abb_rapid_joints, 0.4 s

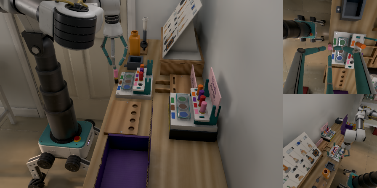R joints 84 38 -98 140 77 -86 128, 361 -47 944, 0 0 -100, 91 -40 0, 33, tips 0 -23 199, 20 12 200, -20 11 200. Torso joints 418. Base. Camera 572 -964 1486, -8 79 -61, 99 10 1
MoveAbsJ [84.2,37.5,-98.2,140.4,77.1,-86.5,127.5], vmax, fine, tool0;
g_MoveTo 33.4;
Set_thumb [0.0,-22.8,199.2];
Set_index [19.9,11.7,199.6];
Set_middle [-20.4,11.4,199.7];
Set_torso [418.1];
Set_base [0.0,0.0,0.0];

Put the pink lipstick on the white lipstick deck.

MoveAbsJ [83.0,37.5,-99.2,139.9,75.3,-85.9,127.2], vmax, fine, tool0;
g_MoveTo 33.3;
Set_thumb [0.0,-22.0,199.1];
Set_index [19.3,11.4,199.6];
Set_middle [-20.5,11.4,199.7];
Set_base [0.1,0.1,0.0];
